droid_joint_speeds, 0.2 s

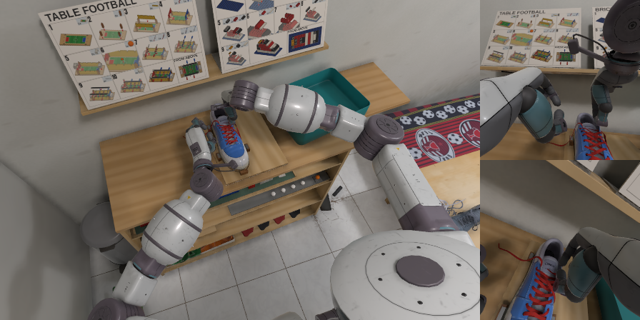R joints 117 20 -76 80 49 -83 67, 927 17 914, -1 5 -100, 99 -16 -2, 1, tips 24 43 133, 27 74 135, 8 54 93. L joints 84 49 -54 117 -6 -53 104, 857 130 965, 70 -44 -55, -71 -36 -61, 1, tips 24 -42 133, 27 -74 135, 8 -54 93. Torso joints 316. Base. Camera 176 271 1826, 51 -20 -84, -37 -93 0

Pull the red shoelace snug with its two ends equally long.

[0.00, -0.14, -0.08, -0.08, -0.16, -0.18, 0.23, 0.99, 0.000, 0.000, 0.000, 0.000, 0.000, 0.000, 0.000, 0.000, 0.000, 0.01, 0.00, 0.00, 0.00, 0.01, -0.01, -0.01, 0.99, 0.000, 0.000, 0.000, 0.000, 0.000, 0.000, 0.000, 0.000, 0.000, 0.000, 0.000, 0.000, 0.00]
